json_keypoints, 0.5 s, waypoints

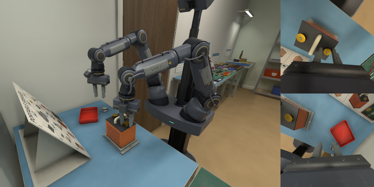R 520 -237 179, 0 0 -100, 54 -84 0, 35. L 531 13 131, 0 0 -100, -44 90 0, 32. Base. Camera 859 395 499, -67 -63 -40, -70 71 6
{"right": {"points": [520.7, -236.9, 298.8, 505.5, -214.0, 178.9, 534.9, -259.9, 178.7]}, "left": {"points": [531.1, 12.7, 251.1, 519.4, 36.1, 131.2, 542.2, -10.8, 131.1]}, "base": [0.0, 0.0, 0.000]}

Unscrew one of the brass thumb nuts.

{"right": {"points": [520.8, -236.8, 298.8, 505.5, -213.8, 178.9, 535.0, -259.7, 178.7]}, "left": {"points": [530.4, 12.0, 250.8, 545.9, 33.0, 130.8, 514.3, -8.4, 130.7]}, "base": [-0.2, 0.1, 0.000]}
